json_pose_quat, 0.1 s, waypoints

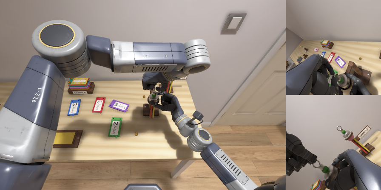R 480 -55 199, 37 93 1, 93 -37 -1, 23, tips 16 20 125, 17 71 125, 7 45 63, -10 43 56, -22 42 51. L 480 -48 255, 0 0 -100, -58 -81 0, 0, tips 18 -35 107, 19 -57 109, 6 -43 74, -10 -40 66, -21 -39 60. Base. Head 0 49. Camera 110 -2 655, 65 0 -76, 0 -100 0
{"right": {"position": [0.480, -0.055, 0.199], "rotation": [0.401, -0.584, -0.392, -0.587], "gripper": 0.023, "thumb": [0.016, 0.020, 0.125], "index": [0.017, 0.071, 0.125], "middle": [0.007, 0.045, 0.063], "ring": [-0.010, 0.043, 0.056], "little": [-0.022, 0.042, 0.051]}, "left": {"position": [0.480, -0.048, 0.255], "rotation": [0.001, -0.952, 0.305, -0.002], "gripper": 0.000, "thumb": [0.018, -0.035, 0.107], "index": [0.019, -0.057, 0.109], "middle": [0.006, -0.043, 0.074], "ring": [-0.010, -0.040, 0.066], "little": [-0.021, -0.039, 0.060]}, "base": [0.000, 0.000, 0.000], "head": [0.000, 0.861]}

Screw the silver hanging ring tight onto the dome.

{"right": {"position": [0.481, -0.055, 0.199], "rotation": [0.400, -0.584, -0.394, -0.587], "gripper": 0.008, "thumb": [0.015, 0.051, 0.116], "index": [0.020, 0.041, 0.114], "ring": [-0.010, 0.043, 0.055], "little": [-0.021, 0.041, 0.052]}, "left": {"position": [0.481, -0.048, 0.242], "rotation": [0.001, -0.923, 0.385, -0.001], "thumb": [0.018, -0.037, 0.107], "index": [0.019, -0.055, 0.107], "little": [-0.021, -0.039, 0.059]}, "head": [0.013, 0.863]}
